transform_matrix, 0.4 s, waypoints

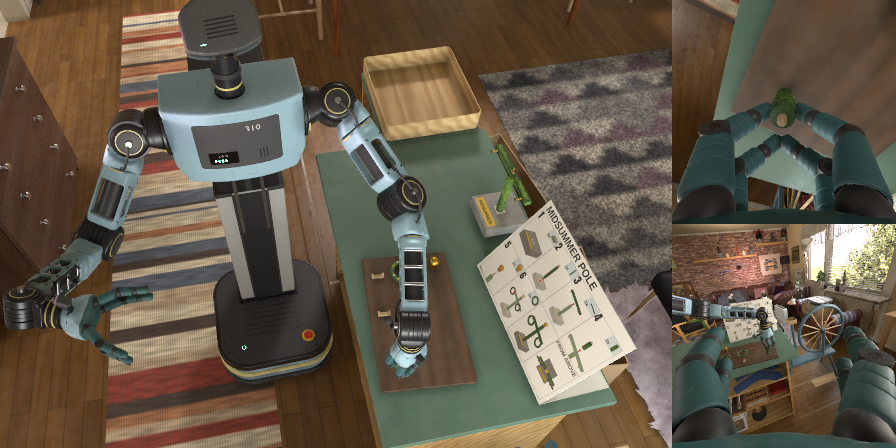R 515 -237 426, 33 94 -7, 93 -34 -11, 112, tips 19 -66 131, 19 66 131, -19 66 131, -19 -66 131. L 570 324 62, 0 0 -100, -39 92 0, 16, tips 19 15 130, 19 -17 131, -19 -8 129, -19 2 128. Base. Camera 1091 53 1444, -58 11 -81, 21 98 -1
right matrix: 0.127 0.934 0.333 0.515 0.034 -0.340 0.940 -0.237 0.991 -0.108 -0.075 0.426; gripper: 0.112; thumb: 0.019 -0.066 0.131; index: 0.019 0.066 0.131; middle: -0.019 0.066 0.131; ring: -0.019 -0.066 0.131
left matrix: -0.923 -0.386 -0.004 0.570 -0.386 0.923 -0.004 0.324 0.005 -0.002 -1.000 0.062; gripper: 0.016; thumb: 0.019 0.015 0.130; index: 0.019 -0.017 0.131; middle: -0.019 -0.008 0.129; ring: -0.019 0.002 0.128
base: 0.000 0.000 0.000

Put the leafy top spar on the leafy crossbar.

right matrix: 0.127 0.934 0.333 0.515 0.034 -0.339 0.940 -0.237 0.991 -0.108 -0.075 0.426
left matrix: -0.864 -0.504 -0.017 0.529 -0.504 0.864 -0.012 0.374 0.021 -0.002 -1.000 0.112; gripper: 0.001; thumb: 0.019 0.000 0.124; index: 0.019 0.007 0.120; middle: -0.019 0.009 0.120; ring: -0.019 -0.014 0.118
base: 0.000 0.000 -0.001
